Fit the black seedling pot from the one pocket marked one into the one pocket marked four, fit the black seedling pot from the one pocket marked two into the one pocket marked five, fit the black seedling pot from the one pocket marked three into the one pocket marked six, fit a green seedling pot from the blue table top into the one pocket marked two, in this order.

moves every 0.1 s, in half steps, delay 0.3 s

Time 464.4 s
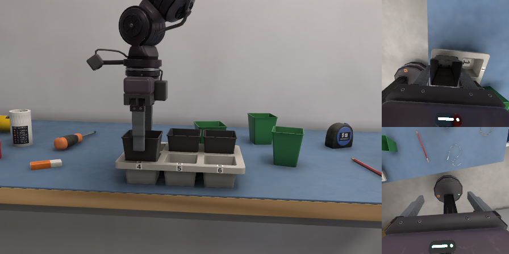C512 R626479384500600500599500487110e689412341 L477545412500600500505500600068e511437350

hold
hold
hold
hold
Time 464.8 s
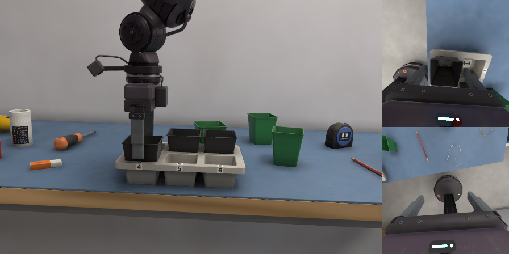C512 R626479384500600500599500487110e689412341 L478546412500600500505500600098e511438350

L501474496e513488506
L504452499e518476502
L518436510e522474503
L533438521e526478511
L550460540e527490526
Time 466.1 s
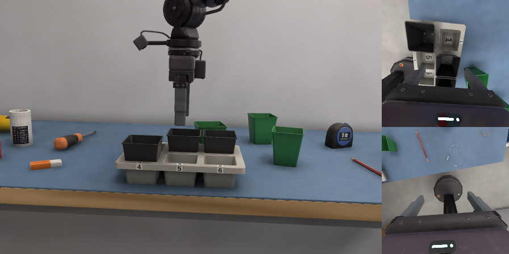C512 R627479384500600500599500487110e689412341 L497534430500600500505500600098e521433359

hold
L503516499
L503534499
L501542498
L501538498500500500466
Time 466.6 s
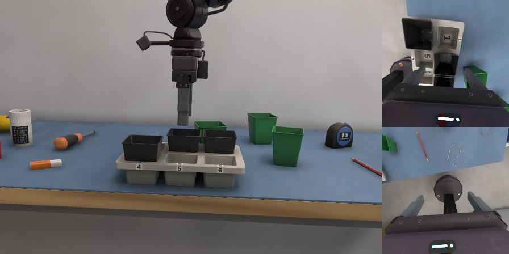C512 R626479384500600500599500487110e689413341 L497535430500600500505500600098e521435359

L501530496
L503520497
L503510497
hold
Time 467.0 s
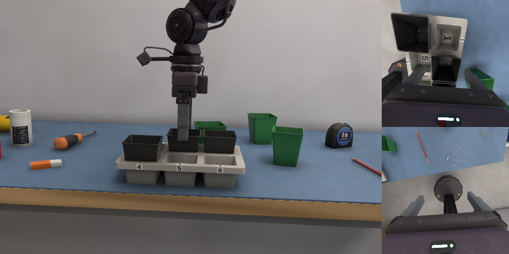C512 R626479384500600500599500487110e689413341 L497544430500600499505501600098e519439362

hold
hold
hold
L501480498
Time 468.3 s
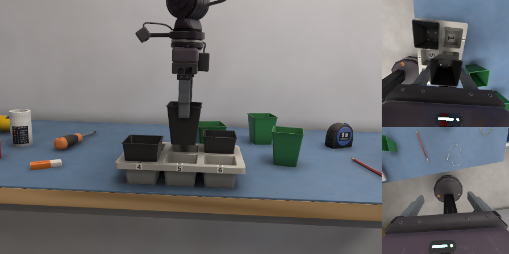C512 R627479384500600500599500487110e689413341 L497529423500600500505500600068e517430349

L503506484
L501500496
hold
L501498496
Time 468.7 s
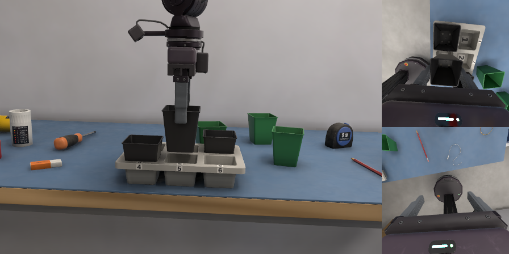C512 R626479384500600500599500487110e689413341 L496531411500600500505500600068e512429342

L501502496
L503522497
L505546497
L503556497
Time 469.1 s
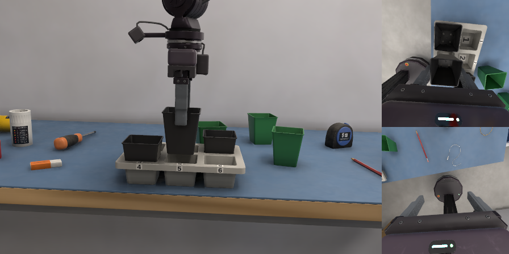C512 R626479384500600500599500487110e689413341 L496531412500600500505500600068e512429342

L501550496
L501538496
L503526497502500501530
L503512497
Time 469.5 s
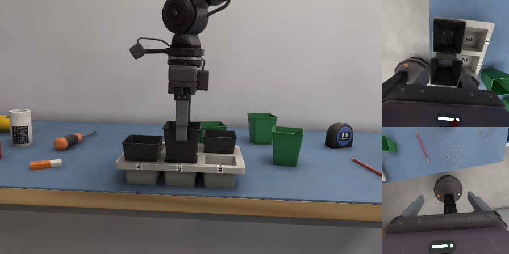C512 R626479384500600500599500487110e689413341 L496541411500600500505500600068e510435345

hold
hold
hold
hold
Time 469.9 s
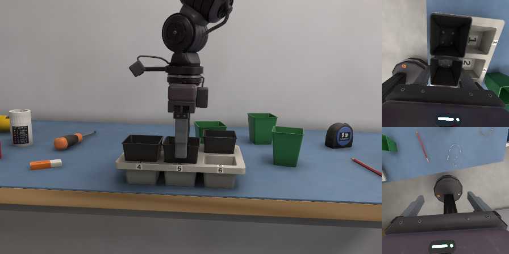C512 R627479384500600500599500487110e689413341 L497546411500600500505500600076e509437345

hold
hold
L501476498
L504452501
L516438509
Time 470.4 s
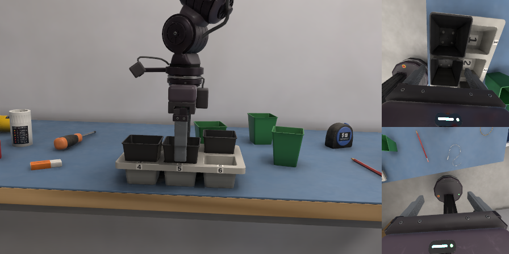C512 R626479384500600500599500487110e689413341 L497546411500600500505500600098e509437345

L531438521
L550460541
L560488553
L562502554
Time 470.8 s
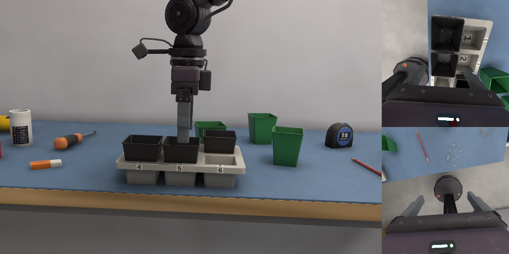C512 R626479384500600500599500487110e689413341 L500535414500600501505499600098e512431344

L555504545
L540502532
L527498519e507514523
L515496507e499514515
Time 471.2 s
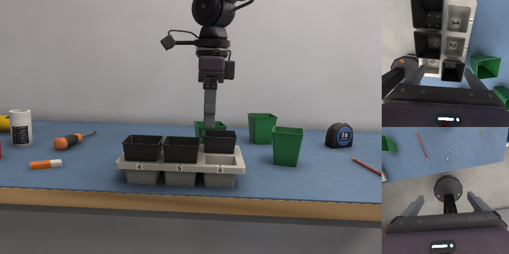C512 R627479384500600500599500487110e689413341 L512534426500600500505500600098e519432354

hold
hold
hold
L503516499
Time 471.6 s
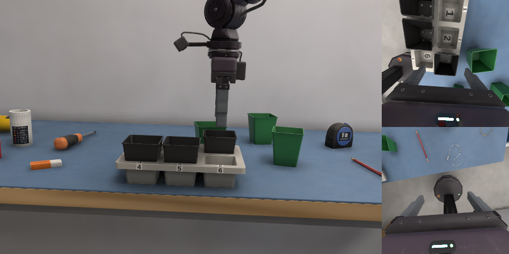C512 R626479384500600500599500487110e689413341 L515534429500600500505500600098e519434357

L501536498
L501542498
L501538498500500500466
L501530498
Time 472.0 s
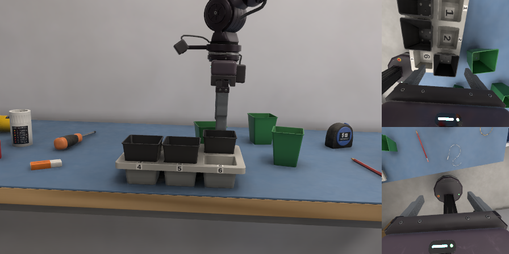C512 R627479384500600500599500487110e689413341 L516538429500600500505500600098e519435358

L501522496
L503510497
hold
hold
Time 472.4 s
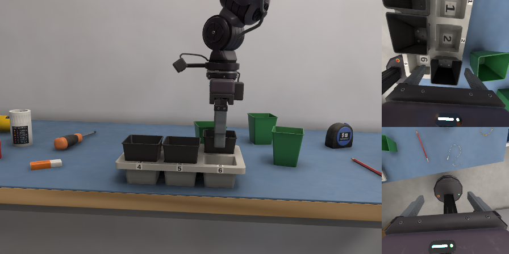C512 R626479384500600500599500487110e689413341 L515546429500600500505500600098e518439360

hold
hold
hold
hold
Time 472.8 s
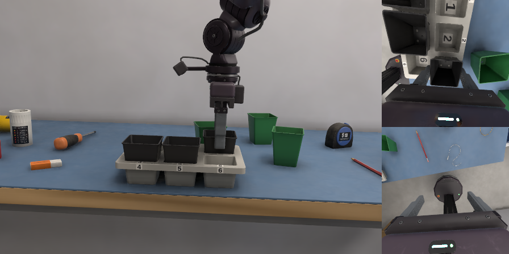C512 R626479384500600500599500487110e689413341 L515546429500600500505500600069e518439360

L501478496
L501458496
L501438496
L501428490
L501438471
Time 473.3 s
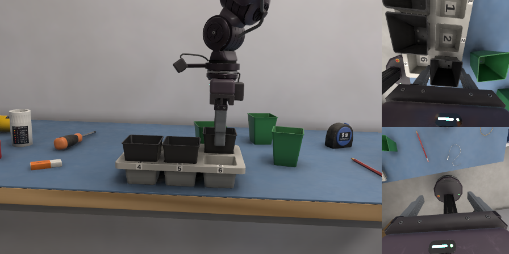C512 R626479384500600500599500487110e689413341 L515542429500600500505500600068e518437359

L497458451
L495482431
L496498423
L499508439
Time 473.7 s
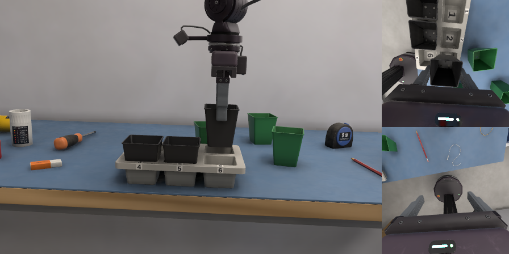C512 R627479384500600500599500487110e689413341 L515530423500600500505500600068e517431351

L500510462
L501506484
hold
hold
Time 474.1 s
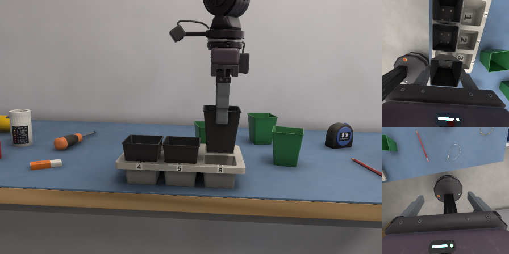C512 R626479383500600500599500487110e689413341 L514531411500600500505500600068e510431340

L501498496
L501502496
L501524496
L501546496
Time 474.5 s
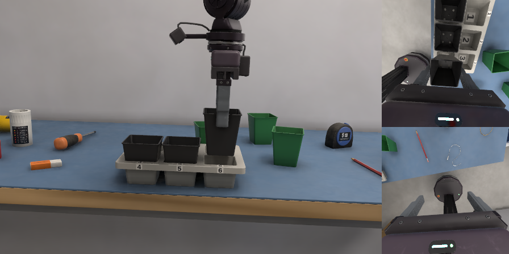C512 R627479384500600500599500487110e689413341 L514531411500600500505500600068e510431340

L501554496
L503550499
L503538497
L503524497502500501530
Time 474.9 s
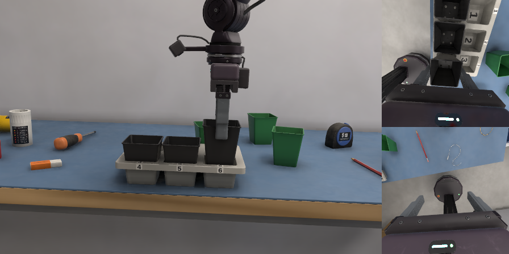C512 R626479384500600500599500487110e689413341 L514540410500600500505500600068e509435343

L501510496
hold
hold
hold
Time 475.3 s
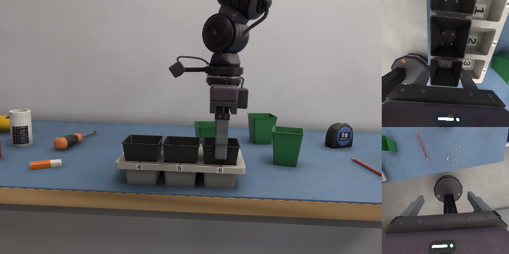C512 R626479384500600500599500487110e689413341 L514546410500600500505500600073e508438344

hold
hold
hold
L503472499
L506448502
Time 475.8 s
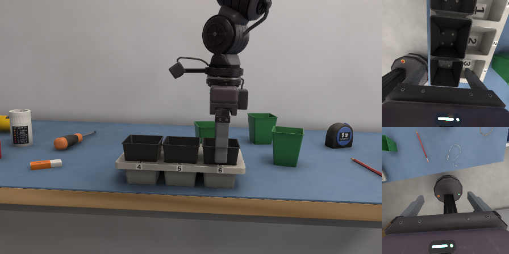C512 R626479384500600500599500487110e689413341 L514546410500600500505500600098e508438344

L524438516500504500500
L546442534500508500500
L564464550498512499500
L576490558498512499500
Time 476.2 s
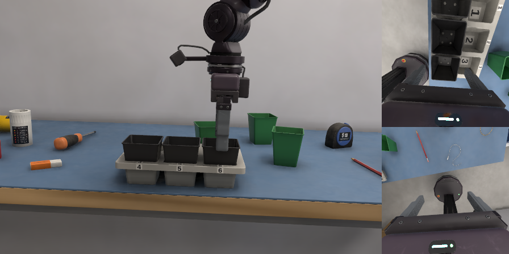C512 R626479384500600500599500487110e689413341 L516538412500600501507499600098e510434343

L581502562500512500500e546512572
L580502564502512501500e536528569
L581502562502512501500e538536569
L579502560500512500500e554528566
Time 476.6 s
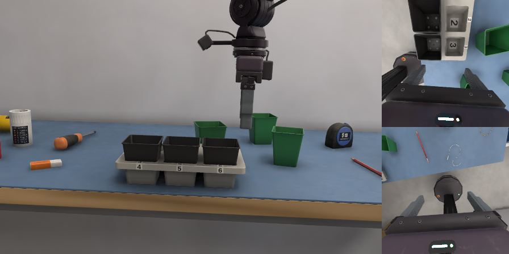C512 R627479384500600500599500487110e689413341 L532534425500600500515501599098e519432356

L576502558501510498500e565518559
L569500552503510499500e558522553
L551498538502508501500e537532542
L532500523502506501500e519536532
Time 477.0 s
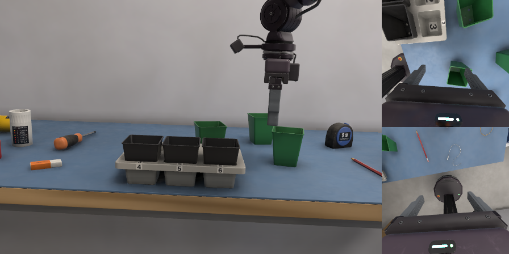C512 R626479384500600500599500487110e689413341 L549535439500600499524501597098e530438370

L514500509e509524518
L504498501e506512508
hold
L501496496500500500500
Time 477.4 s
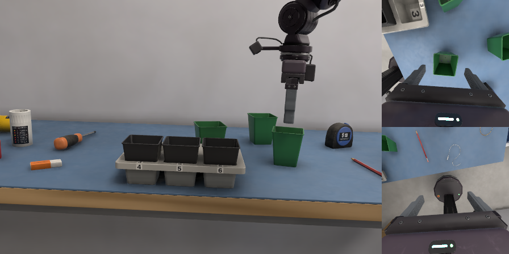C512 R626479384500600500599500487110e689412341 L556535446500600500528500596098e535443375

L501498496
hold
hold
hold
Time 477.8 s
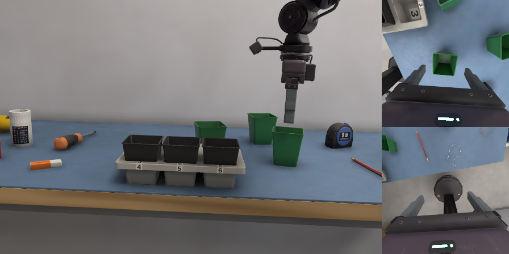C512 R627479384500600500599500487110e689413340 L557535446500600500528500596098e535443376

hold
L501500498
hold
L501498496
hold
L499506496
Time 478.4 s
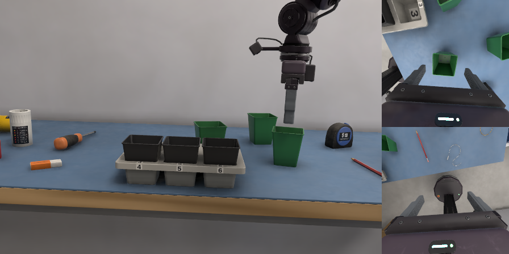C512 R626479384500600500599500487110e689413341 L556535446500600500528500596098e535444376

L500526494
L500538494
L499538496
L501532498500500500466
L503526499
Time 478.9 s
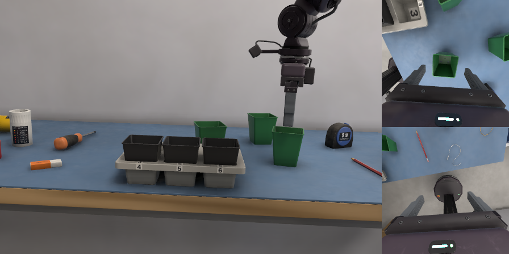C512 R627479384500600500599500487110e689413341 L556539445500600500528500596098e534446376

L501516496
L501506496
hold
hold
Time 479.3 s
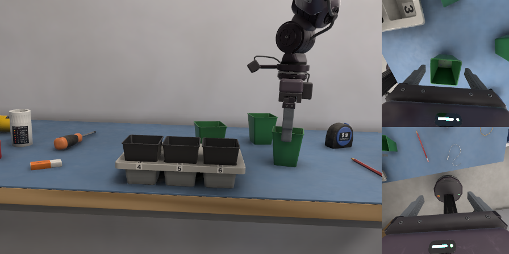C512 R626479384500600500599500487110e689413341 L556546445500600500528500596097e534449377

hold
hold
hold
hold
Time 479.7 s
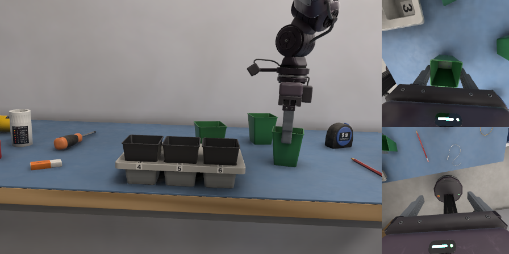C512 R626479384500600500599500487110e689413341 L556547445500600500528500596068e534449377

L503472499500502500500
L503446499500508500500
L503432497500520500500
L500430494500530500500e508472490
L491428495500534500500e504474489
L479434493500536500500e502474486
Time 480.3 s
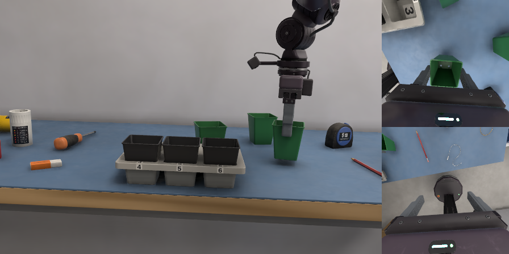C512 R626479384500600500599500487110e689413341 L556540445500600500533500594068e534444376

L462448488500536500500e495476484
L447464483499536502500
L437478481500536500500
L433490480500536500500
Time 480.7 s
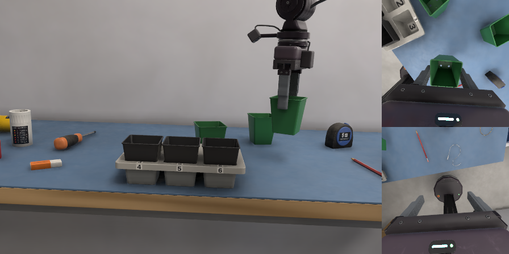C512 R627479384500600500599500487110e689412341 L553525444500600500557500582068e533438371

L431496480500536500500
L433500480499536502500
L433500480499536502500
L433498480500536500500
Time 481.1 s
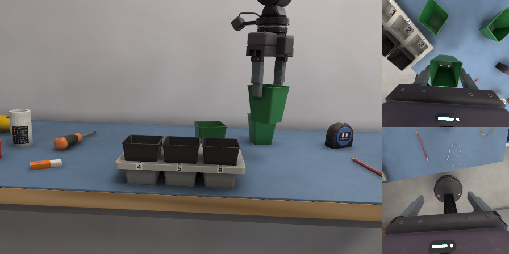C512 R626479384500600500599500487110e689412341 L538521441500600500577500564068e527435365

L433498478500536500500
L433498480502536501500
L433498480502536501500
L433500480499536502500e487508494
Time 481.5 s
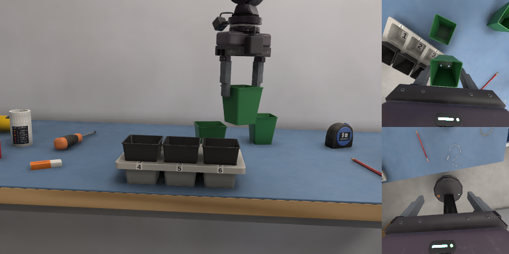C512 R627479384500600500599500487110e689412341 L523522437500600500592500540068e523433361

L433500480499536502500e490508497
L435500481500534500500
L447496483500528500500
L463496486500518500500
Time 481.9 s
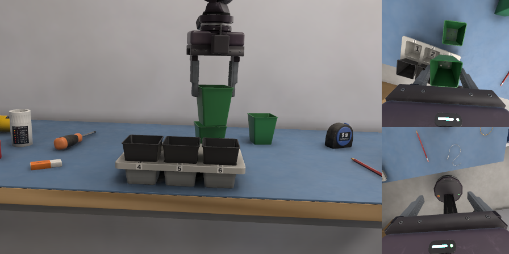C512 R626479384500600500599500487110e689413341 L508522433500600500599500514068e519434357

L482498492499508502500
hold
hold
hold
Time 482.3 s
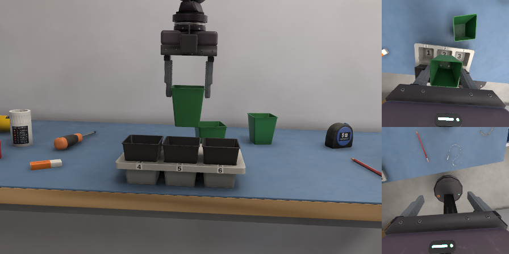C512 R626479384500600500599500487110e689413341 L497522430500600500600500496068e519434356

hold
hold
hold
L503496497
hold
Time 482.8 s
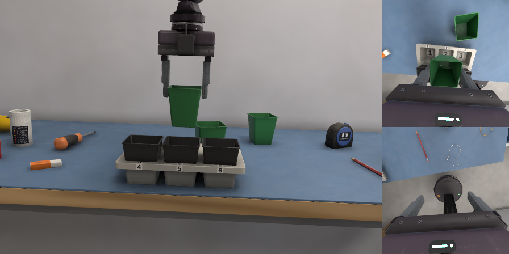C512 R626479384500600500599500487110e689413341 L497522430500600500600500495068e519434357

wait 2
L501522498503502499500
L500548500
L501572498500500500500
L503580499
L503570499
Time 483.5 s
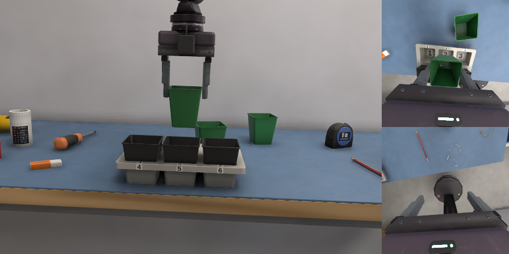C512 R627479384500600500599500487110e689413341 L497526430500600500600500494068e517436357

L503550499
L501534496
L502522494
L501510496
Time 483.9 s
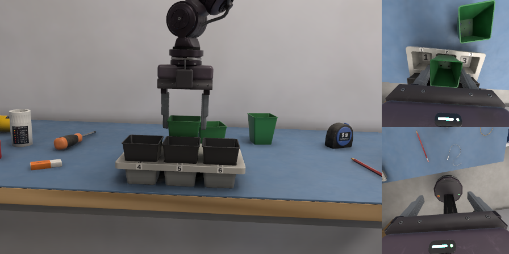C512 R626479384500600500599500487110e689413341 L497542430500600500600500495068e515443360

hold
hold
hold
L503498497500500500530
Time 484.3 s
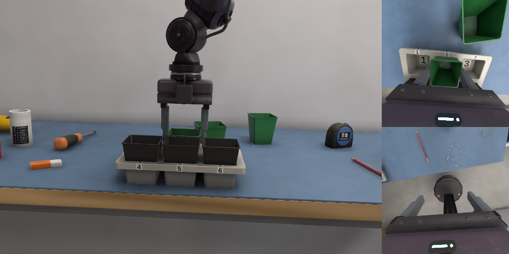C512 R626479384500600500599500487110e689413341 L497546430500600500600500495068e515444361

hold
hold
hold
L501498498
hold
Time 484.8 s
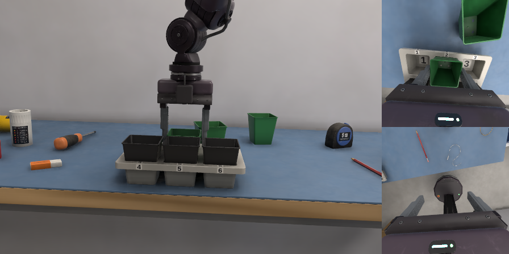C512 R626479384500600500599500487110e689413341 L497546430500600500600500495086e515444361

L501486496
L501466496
L503440497
L503420497
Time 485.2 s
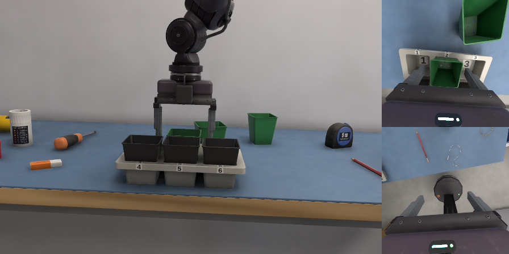C512 R626479384500600500599500487110e689413341 L497546430500600500600500495098e515444360

L503414497
L503420499
L501438498
L501456498
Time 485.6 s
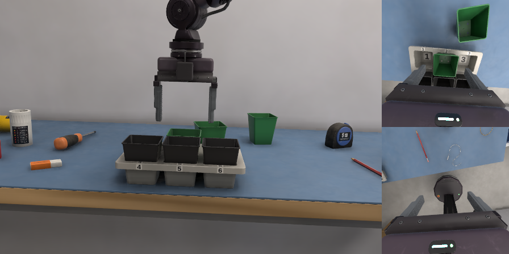C512 R627479384500600500599500487110e689413341 L497530430500600500600500495098e517437357

L501474496
L501488496
hold
hold
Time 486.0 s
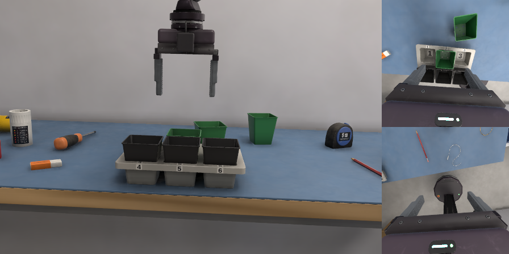C512 R626479384500600500599500487110e689413341 L497520430500600500600500495098e520432356

hold
hold
hold
hold
